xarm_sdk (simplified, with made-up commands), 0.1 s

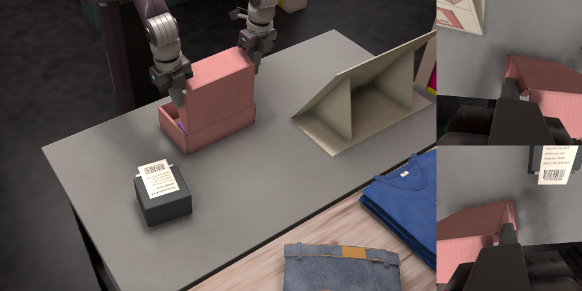R 581 -126 187, -1 10 -99, 8 -99 -10, 0. L 552 120 184, 1 -11 -99, 12 -99 11, 0. Base. Camera 1527 -491 1029, -63 32 -71, 47 89 -1
right.set_servo_cartesian([581.4, -126.2, 187.1, -174.2, 0.1, 4.7])
right.set_gripper_position(0)
left.set_servo_cartesian([552.0, 120.0, 184.2, 173.7, 0.4, 6.9])
left.set_gripper_position(0)
base.move(0.0, 0.0, 0.0)

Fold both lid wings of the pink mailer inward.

right.set_servo_cartesian([580.1, -125.3, 187.0, -174.2, 0.1, 3.4])
left.set_servo_cartesian([551.5, 118.2, 184.2, 174.0, 0.7, 10.4])
left.set_gripper_position(25)
base.move(0.1, 0.0, 0.0)
